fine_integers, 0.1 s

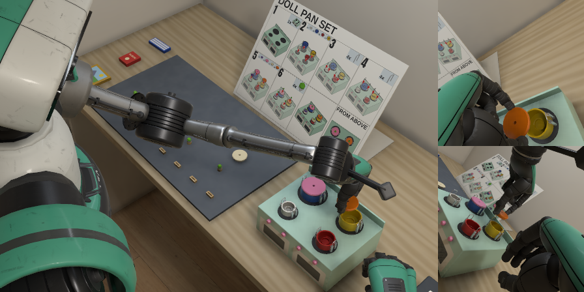R 538 -172 136, 21 46 -87, 36 79 50, 12, tips 15 33 124, 21 60 125, 4 61 125, -12 61 122, -28 63 109. L 589 0 148, 0 0 -100, -85 -53 0, 25, tips 15 -19 124, 15 -72 126, 7 -44 65, -10 -41 57, -21 -42 52. Base. Camera 99 -584 1029, 24 66 -71, 94 -34 0
53801,-17198,13605,6191,28662,7705,1218,1478,3313,12415,2098,5994,12538,402,6068,12527,-1248,6127,12185,-2760,6271,10939,58880,29,14758,27455,-15254,-18,2482,1509,-1862,12437,1526,-7242,12583,657,-4447,6486,-1000,-4146,5750,-2144,-4154,5199,0,0,0

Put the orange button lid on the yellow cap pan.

53780,-17150,13650,6186,28660,7712,1215,1457,3280,12383,2099,5981,12503,404,6077,12527,-1250,6122,12187,-2758,6325,10939,59369,-1261,13862,27431,-15246,101,986,1542,-2655,12333,1603,-6444,12463,658,-4397,6518,-1011,-4166,5733,-2123,-4117,5249,3,-2,-1
